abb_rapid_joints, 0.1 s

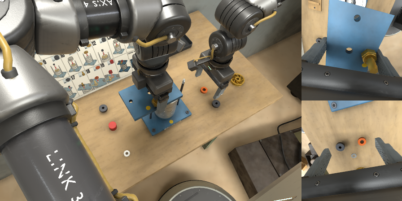R joints 98 21 -115 113 -67 -2 90, 459 -155 109, 0 0 -100, 100 0 0, 95. L joints 111 11 -108 111 -70 15 100, 458 77 228, 0 0 -100, -100 0 0, 94. Torso joints 786. Camera 200 243 739, 41 -27 -87, -50 -87 3
T_ROB_R: MoveAbsJ [97.8,20.8,-115.2,112.8,-66.5,-1.8,90.2], vmax, fine, tool0;
T_ROB_R: g_MoveTo 94.9;
T_ROB_L: MoveAbsJ [111.5,11.0,-107.9,111.3,-69.7,14.6,99.5], vmax, fine, tool0;
T_ROB_L: g_MoveTo 94.0;
Set_torso [786.4];

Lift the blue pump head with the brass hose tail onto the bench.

T_ROB_R: MoveAbsJ [100.7,15.2,-112.1,110.4,-68.4,3.2,93.9], vmax, fine, tool0;
T_ROB_L: MoveAbsJ [110.5,18.4,-109.5,118.6,-69.6,11.2,98.8], vmax, fine, tool0;
T_ROB_L: g_MoveTo 69.9;
Set_torso [788.0];
